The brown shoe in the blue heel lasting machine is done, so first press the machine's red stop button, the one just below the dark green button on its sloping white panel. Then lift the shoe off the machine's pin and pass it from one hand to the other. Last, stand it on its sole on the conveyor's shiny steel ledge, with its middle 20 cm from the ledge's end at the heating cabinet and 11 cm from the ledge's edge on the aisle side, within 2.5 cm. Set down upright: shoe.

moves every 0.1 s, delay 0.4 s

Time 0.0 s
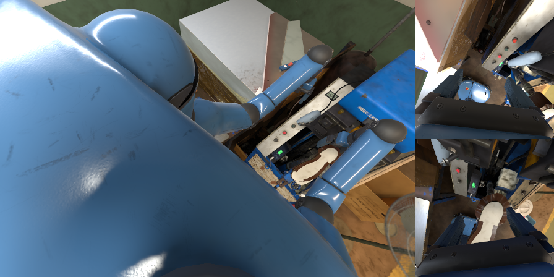C566 R638656306510599512589496454094e582628244 L604648373511599507580495440094e537620327 E556566

hold
E491498
E468493
E435486
E403479
E379474
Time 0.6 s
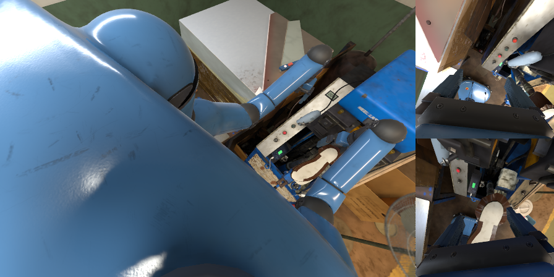C566 R638656306510599512589496455094e582628244 L604648373511599507580495440094e537620327 E555566

E367472
E370472
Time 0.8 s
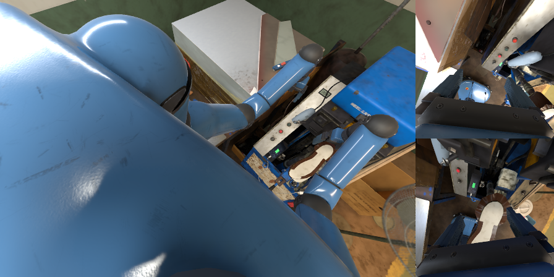C565 R632656316509599512592496461094e581628250 L594648380510599508584495446094e530620329 E551565

E386476
E415482
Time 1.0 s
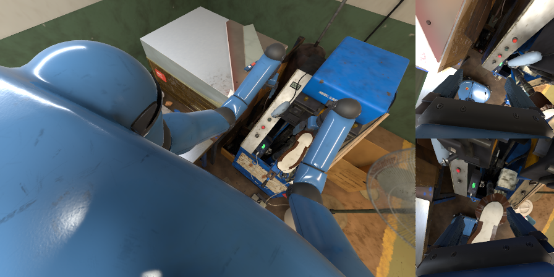C563 R611657342506599514598496483094e576628267 L560649396508599510594495466094e509621332 E538563

E450489
hold
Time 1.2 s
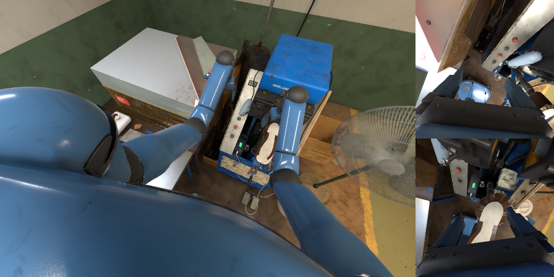C559 R575658369502599515599496512094e564629286 L510650405505599512600495495094e480622329 E521559

hold
hold
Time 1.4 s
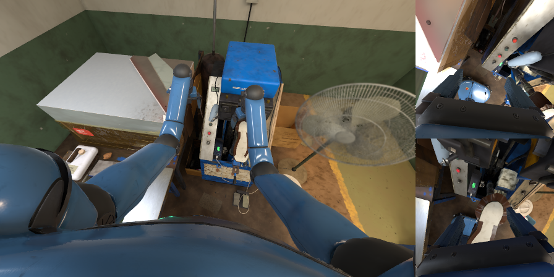C556 R539658382498599515593496537094e549630299 L467651401502599513598495520094e457623320 E507556

hold
hold
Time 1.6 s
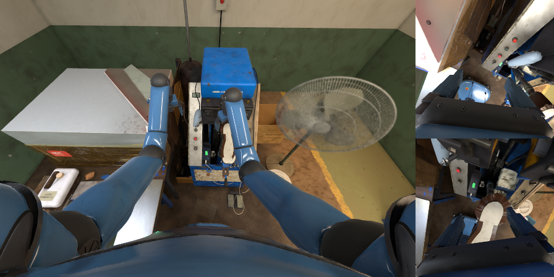C555 R523659385496599515589496546094e542631304 L449651396501599513595495531094e448623314 E501555

hold
R502499497501492495500 L503508499502493497460
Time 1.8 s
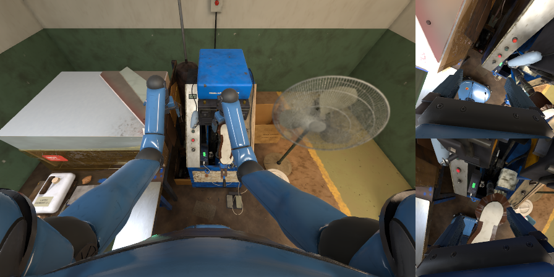C554 R520659385496599515588496548094e540631304 L447651395500599513595495532094e447623313 E500554

R503499495502483490500 L507517499503486495460
R503499493503476487500 L508523498504483493460
R504499492503472485500 L510526498505480492460
R505498491503471484500 L510529497506477491460
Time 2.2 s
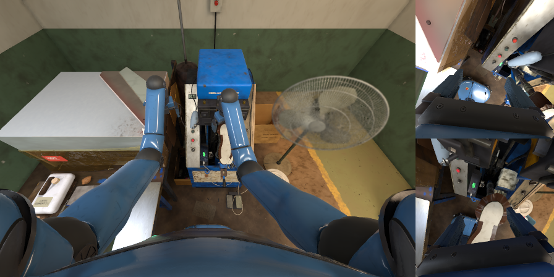C554 R521659385498599515585493552094e540631304 L447653395502599514593493536094e447624312 E500554

R505497491504470483500 L512530496507476490460
R505497492504470483500 L512530494507476489460
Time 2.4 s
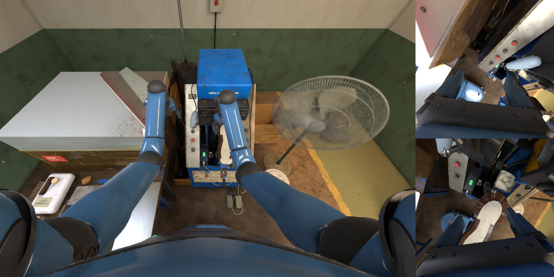C554 R521659384503598517577487562094e539632303 L449656395503599516589489545081e447626311 E500554

R504497493504470483500 L512530494507476489469
R503497493503469482500 L511530494507476489500
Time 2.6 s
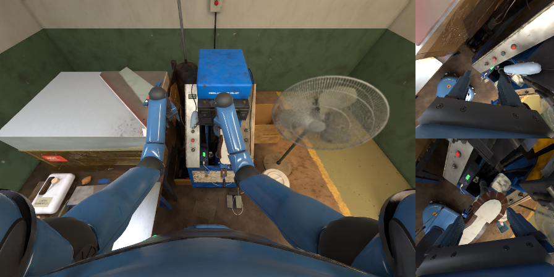C554 R522659382511597521559477577094e538633301 L451663395507597521579482558052e447629307 E500554

R504498493503470482500 L511530495507476488500
R503499493504470483500 L511529496507476488500
